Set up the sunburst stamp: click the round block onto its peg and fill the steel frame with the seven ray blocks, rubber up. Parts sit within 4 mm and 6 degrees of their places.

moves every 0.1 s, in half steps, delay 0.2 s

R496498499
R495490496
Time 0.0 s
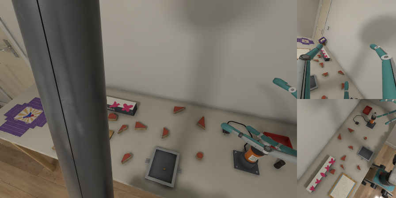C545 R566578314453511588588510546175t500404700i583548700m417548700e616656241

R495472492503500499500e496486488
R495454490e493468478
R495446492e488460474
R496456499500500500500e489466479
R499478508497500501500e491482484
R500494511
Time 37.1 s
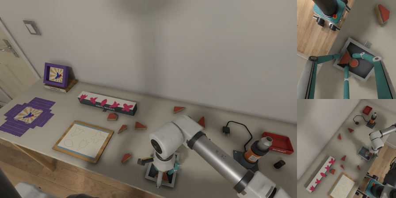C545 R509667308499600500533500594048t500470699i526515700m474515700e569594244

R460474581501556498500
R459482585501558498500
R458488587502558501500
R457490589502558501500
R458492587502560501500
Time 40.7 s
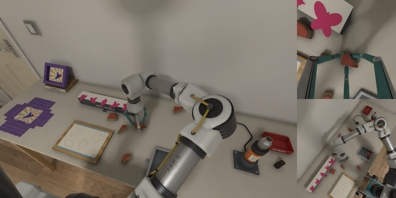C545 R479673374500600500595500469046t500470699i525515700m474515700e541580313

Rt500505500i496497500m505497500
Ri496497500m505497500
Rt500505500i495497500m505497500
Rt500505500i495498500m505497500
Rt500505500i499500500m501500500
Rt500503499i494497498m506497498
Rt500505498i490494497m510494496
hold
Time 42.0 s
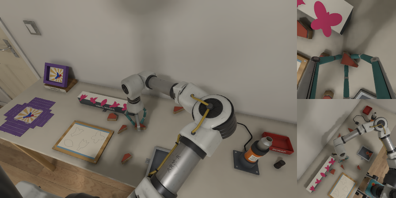C545 R479673374500600500595500469034t500477699i521511700m480511699e541580313

R500466496500504500500e505496491
R503450493500508500500e508492486
R514444480500522500500
R528446466500538500500
R541456449500552500500
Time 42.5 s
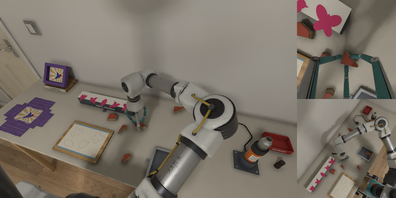C545 R480668374500600500594500466034t500477699i521511699m480511699e542578311

R547466443500562500500
R551476440500566500500e541494432
R551482438498568499500e544500429
R551488438498568499500e542504430
R551492438498568499500e538504429
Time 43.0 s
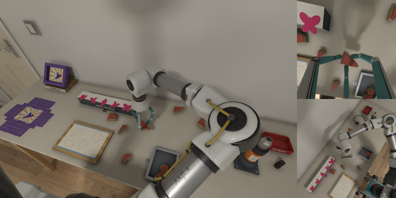C545 R489661364499600501574501432034t500477699i521511699m480511699e550574297

R551494438498568499500e538510429
R550496438498570499500
R551496438500570500500
R551498438501568498500
R551500438499568497500i491497498m509497498
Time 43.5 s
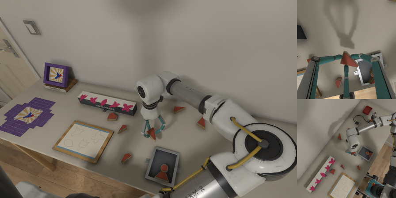C545 R500660351499600500533500405034t500477699i521511699m480511699e558575281

R550502438498568499500
R549504439498568499500e533540425
R551506440500568500500
R551510440498568499500
R547512443498564499500
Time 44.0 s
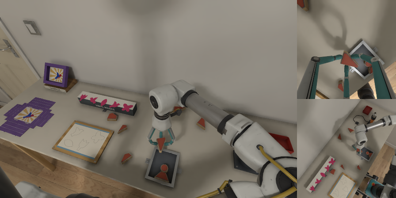C545 R513661337500600500479500402034t500477699i521512700m480512700e564581265

R535518453498550499500
R523520468499534497500
R511518483499518497500
R503512493
R501506498
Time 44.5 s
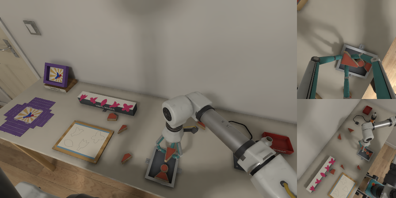C545 R520665329500600500448500415034t500477699i521512700m480512700e568589254

hold
R498498499500500500500
hold
hold
hold
hold
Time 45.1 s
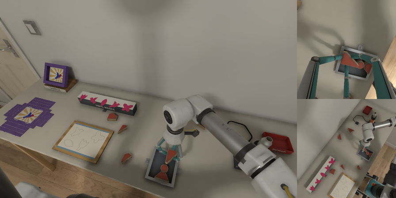C545 R521666328500600500447500415034t500477699i521512700m480512700e568590254

R498498499
R498502499
R500504500500498500500
R500508500
R498510499
R498510499
R496510499
R497510497i490496497
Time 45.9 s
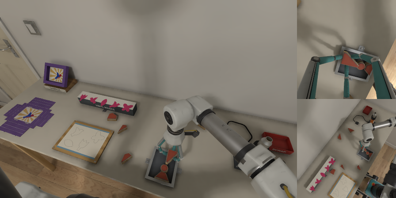C545 R521668329500600500448500415034t500477699i521512700m480512700e568590254

R495512496
R495512496
R496510499
R496510499
R498508499
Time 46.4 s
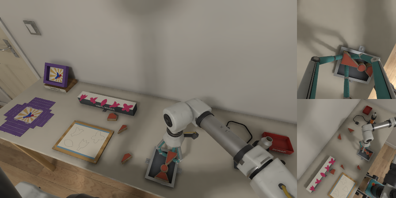C545 R521670328500600499448500415034t500477699i521512700m480512700e569591254

R498508499
hold
R498502499
hold
hold
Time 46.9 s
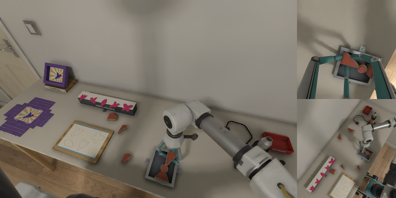C545 R521672328500600500448500415034t500477699i521512699m480512700e569591254

Rt500502500i495498499m505499499
Rt500499500i500500501m500500501
Ri501500500m499500500
Rt500498500i501501500m499501500
Rt500498500i502501499m498501499
Rt500497500i502501500m498501500
Rt500498500
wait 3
R496492499m499501500
R496484499
R492466499
R481450499t500499501e497490501
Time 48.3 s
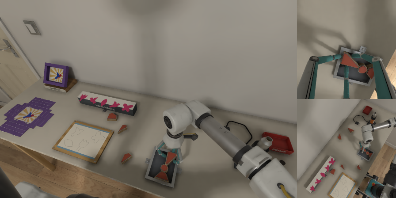C545 R521672328500600500448500415042t500473699i524514700m476514700e569591254

R452446501500504500500
R422452502500508500500t500499500
R398464504500512500500
R383474502500514500500
R377486502500514500500e458430576
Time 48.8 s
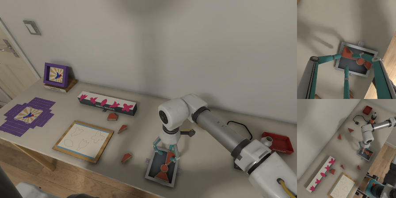C545 R511663329500600500445500417043t500472699i524513700m475514700e565582260

R376494504500514500500e453436585
R376500504501512503500
R376502504501512503500
R379508503501512503500
R383512502499512502500e430454587
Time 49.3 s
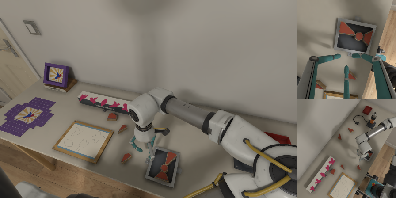C545 R488661330501600500438500422044t500472699i524513700m475514700e553566278

R409520502499510502500e451484578
R435524501499508502500e475512565
R466522500e501528543
R484516498e512530524
Re514524509
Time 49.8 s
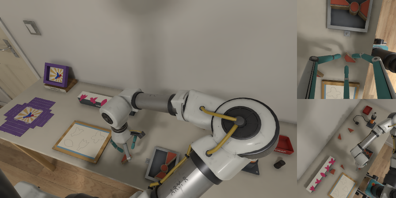C545 R469665330501600499432500427044t500472699i524513700m475514700e542561294

hold
hold
hold
hold
R498502499t500501500m501499499
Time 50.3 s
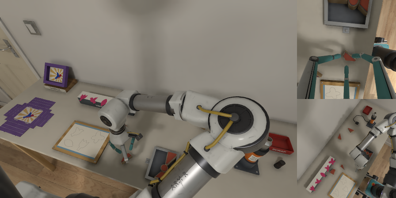C545 R468667330500600500432500427044t500472699i524513700m475514700e543564295

R498506499
R498514499e509518510
R499522497e511526515
R499526497e514534518
R499526497e513534518
R498520499e510526512
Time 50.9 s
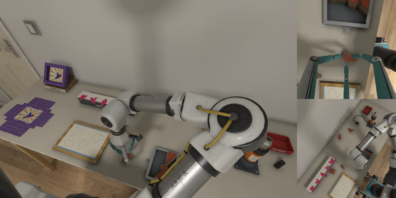C545 R468670330500600499432500427042t500473699i524513700m476513699e544567297

R498512499e508518507
hold
hold
hold
Rt500502500i497498499m502499500
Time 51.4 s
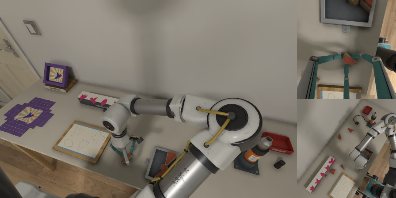C545 R468673330500600500432500427042t500473699i524513700m476513699e545569299

Rt500505500i495497499m504498500
Ri495498500
Rt500505500i496498500m504498500
Rt500505500i496498500m503498500
Rt500505500i496498500m504498500
Rt500502499i496498499m504498499
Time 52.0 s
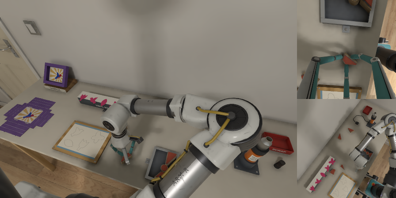C545 R468673330500600500432500427030t500479700i518511699m481511699e545569299

Rt500505498i492495497m508495497
hold
hold
R496492499i493497498m507497498
R498484499
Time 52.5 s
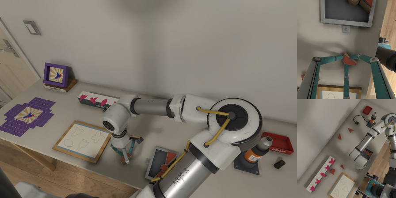C545 R468673330500600500432500427028t500480699i517510699m481510699e545569299

R501466498
R511448498500496500500
R537440497502488501500
R569440494500478500500e564530417
R598454490500470500500e578554402
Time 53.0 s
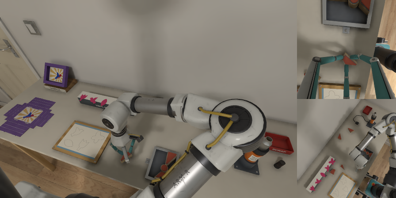C545 R469668330500600500433500426028t500480699i517510699m481511699e547568294

R614466482500464500500e580570392
R618480470501460498500e576578386
R616488461501458498500e569584381
R612498449499458497500e561594380
R608502441499458497500
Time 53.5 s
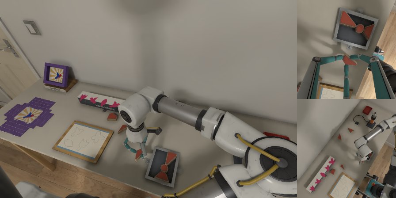C545 R493660326499600500454500411028t500480699i517510699m481511699e563581272

R601508432499460497500
R593512426501462498500
R572520435501468498500
R548526452499478497500
R525522473499488497500
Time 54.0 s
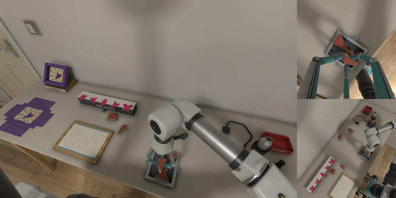C545 R514662313499600501480500402028t500480699i517510699m481511699e571603246

R509514488
hold
hold
hold
hold
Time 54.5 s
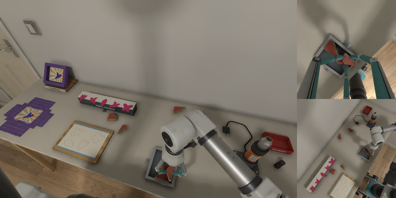C545 R517665310500600500485500401028t500480699i517510699m481511699e572608242

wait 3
R498500499500498500500
R500502500
R501504498
R503506499500498500500
R501508498i492497498m508497498
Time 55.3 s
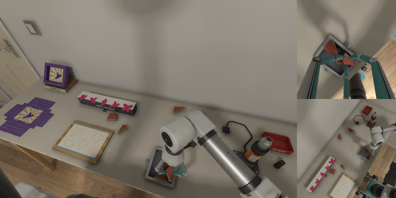C545 R518666310500600500486500401028t500480699i517510699m481511699e572609242

R501508498
R498508499
R496508500
R494508500
R494506500
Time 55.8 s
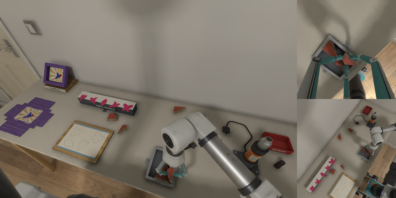C545 R518668310500600500487500401028t500480699i517510699m481511699e572610241

hold
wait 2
Rt500503499i494498498m506497498
Rt500501500i498499500m502499500
Rt500499500i501500500m499500500
Rt500499500i501501500m499501500
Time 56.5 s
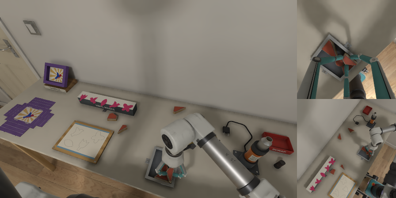C545 R518669310500600500487500401029t500480699i518511700m481511699e572610241

Rt500498500i501501500m498501500
Rt500497500i502501500m498501500
Ri502501500m497502500
hold
hold
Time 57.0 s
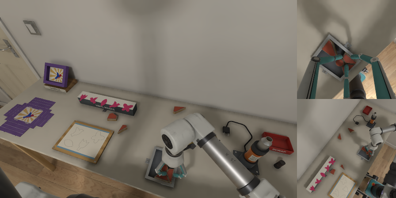C545 R518669310500600500487500401036t500476699i521512700m478513699e572610241

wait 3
R498494499t500494500i505503500m496502500
R497488503
R502474518
R505464538500504500500
R513462567500508500500t500499500
R518468593501510498500e497448563
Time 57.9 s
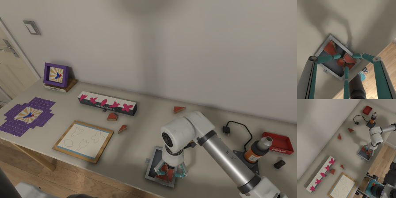C545 R518666313500600500486500401048t500470699i526515700m474515699e572607243

R521476607501512498500e494446573
R523482614500512500500
R523488614502512501500
R522490616503512499500
R523494614503514499500
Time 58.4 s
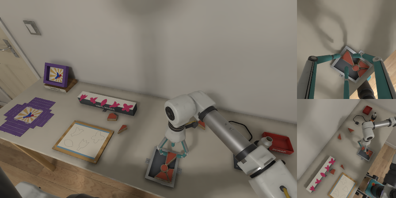C545 R523661334500600499478499402048t500469699i526515700m474515699e569594259

R523494614503514499500e476468585
R525496614503514499500e476478585
R525496614503512499500e474482584
R524498616503512499500e470488589
R523500614503512499500
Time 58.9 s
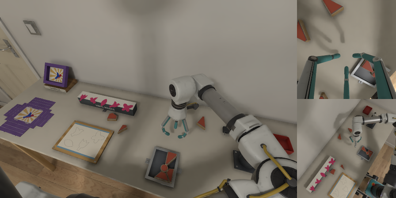C545 R528661358500600499469499405048t500469699i526515700m474515699e564587277

R523502614501512498500
R523502614503514499500
R523502614503514499500
R523506614503514499500e452514597
R522508611503512499500e450522597
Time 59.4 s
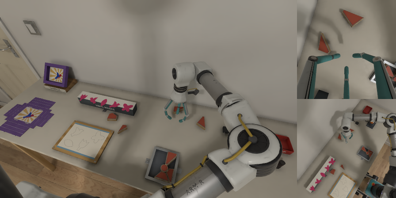C545 R533662382500600499460499408048t500469699i526515700m474515699e556584296

R520514604503512499500e448528596
R516518581e458530576
R510520553503506499500
R505518526
R501512509
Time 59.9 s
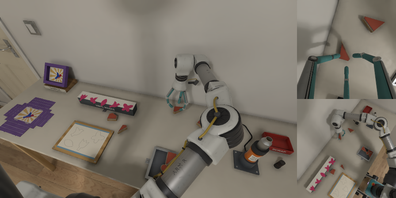C545 R537665402500600499454499411048t500469699i526515700m474515699e546588312

hold
hold
R496498499500500500500
hold
hold
hold
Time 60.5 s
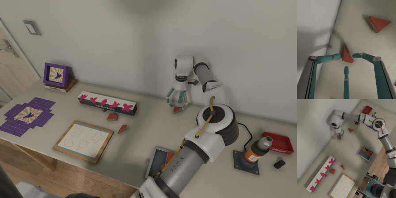C545 R538667403500600500453500412048t500469699i526515700m474515699e546589313

hold
hold
R497496497
hold
hold
R499496497
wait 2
R497500497
R497504497
R497514497
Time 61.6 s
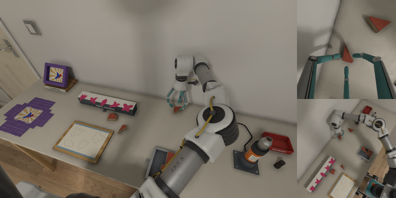C545 R538667403500600500453500412048t500469699i526515700m474515699e546589313

R499522497
R499526497
R499526497
R497520497
R496512499
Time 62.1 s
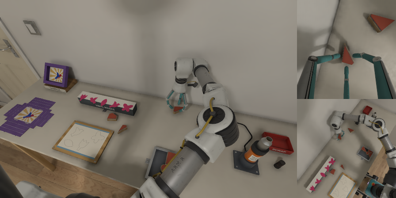C545 R538672403500600500453500412048t500469699i526515700m474515699e546591313

hold
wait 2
Rt500502500i497498499m502499500
Rt500504500i495497499m504498500
Rt500504500i496497500
R499498497t500504500i497498500m504498500
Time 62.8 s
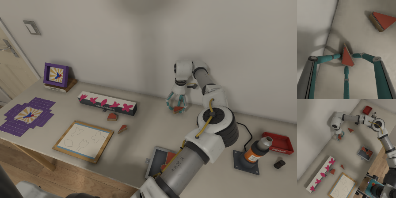C545 R538673403500600500453500412045t500470699i524514699m475515699e546591314

Rt500504500i496498500m504498500
Rt500504500i496498500m504498500
Rt500501500i498499500m502499500
Rt500505499i493496498m507496498
Rt500505498i492495497m508495497
Rt500507498i491495497m509495497
hold
Rm508496498
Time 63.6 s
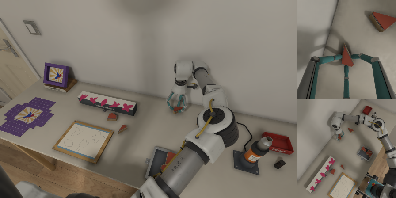C545 R538673403500600500453500412035t500476699i520512699m479512699e546591313

Rt500506499
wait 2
R496492499
R497484497
R495466496
R493452491500496500500
R487446473500488500500
R477448453500476500500e521482463
R470456433500466500500e531482448
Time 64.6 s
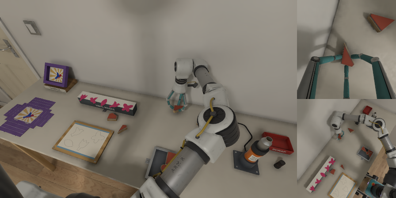C545 R537668402500600500454500411035t500476699i520512699m479512699e546588312

R464466420500460500500e539488442
R462474415500458500500i492495498m509497498e537490437
R459480411500458500500e536498439
R458484413498456499500
R459490411498456499500
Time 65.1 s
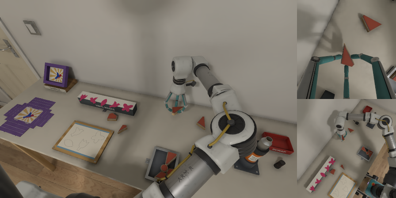C545 R532661388500600501478501403035t500476699i520512699m479512699e554584299

R460492414498456499500
R461492412499456502500
R459494411499456502500e527512446
R459496411497456501500e526516450
R458498413498456499500e526518450
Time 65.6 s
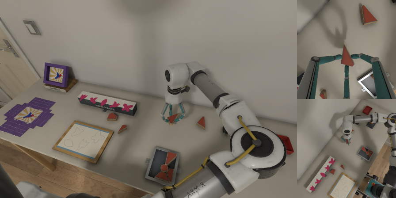C545 R524659370500600501509501400035t500476699i521512700m480513699e560584286

R460498414498458499500e522518453
R461500412500458500500e521520450
R461500412499456502500e519518450
R461502412499456502500e519522451
R458502413497456501500e517520455
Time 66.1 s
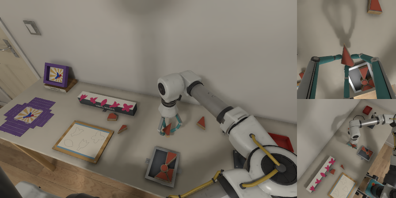C545 R516660352500600501539500408035t500476699i521512700m480513699e565587276

R458504413498456499500e516522459
R460506414498456499500e516524459
R462508415500458500500
R464510420499460502500i490496497m507495498
R470516437499470502500
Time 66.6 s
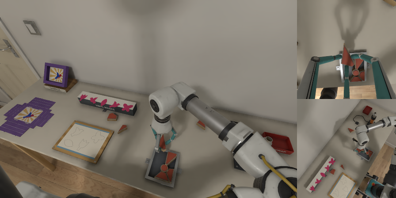C545 R508661334500600500566500425035t500476699i521512700m480513699e568591267

R478520457498480499500
R487518478498490499500
R493514491
R497506497i492494498m509497498
hold
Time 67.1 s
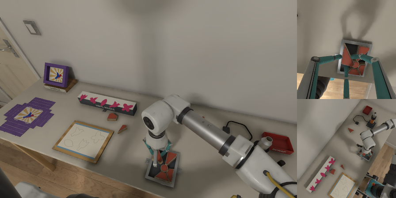C545 R504665324500600500578500438035t500476699i520512699m479512699e569593264

hold
hold
hold
hold
Ri490496497m507496498
hold
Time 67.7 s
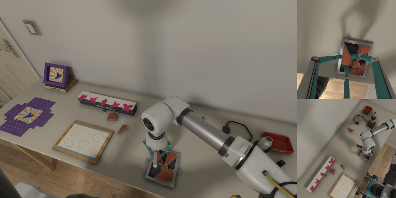C545 R504665324500600500578500438035t500476699i521512700m480513699e569593264

hold
R496498499
R496502499500502500500
R496504499
R496508499500504500500
R496510499
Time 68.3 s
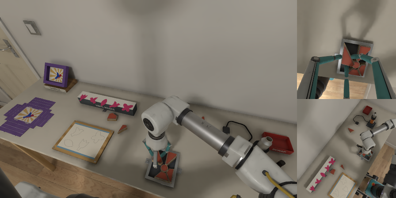C545 R504666324500600500578500438035t500476699i520512699m479512699e569593264

R496510499
R496510499
R499510497
R500510496
R500510496
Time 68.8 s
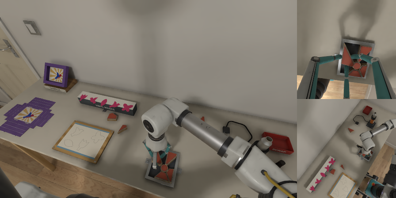C545 R503668324500600500577500436035t500477699i520512699m479512699e569594264

R499510497
R498512499
R497510501
R498510499
Ri491494497m509497498
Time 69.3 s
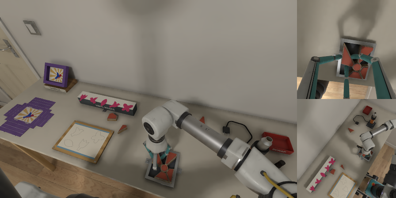C545 R504671323500600500577500436035t500476699i520512699m479512699e569595264

R498502499
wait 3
Rt500504499i493496498m506497499
Rt500501500i498499500m502499500
Rt500499500i501500500m499500500
Rt500499500i501501500m499501500
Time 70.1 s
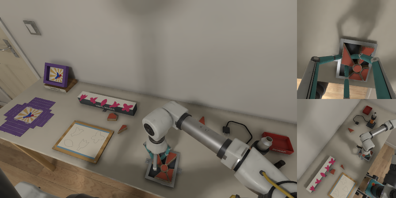C545 R504672324500600500577500436038t500475699i522513700m477513700e569595264

Rt500498500i502501500m499501500
Rt500498500i502501500m498501500
Rt500498500m498501500
Ri502501500
Rt500499500
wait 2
R496494499t500497500i502501500m498501500
R498486499
R501470503
R509456510500502500500e502500490
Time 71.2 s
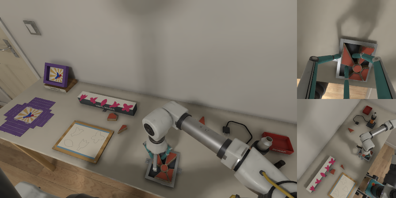C545 R504672323500600500577500436047t500470699i526515700m475515700e569595264

R530450527500506500500e502504490
R556452545500510500500e502506488
R575462561500512500500e504508491
R588472568501514498500e503510497
R592482572501516498500e501504503
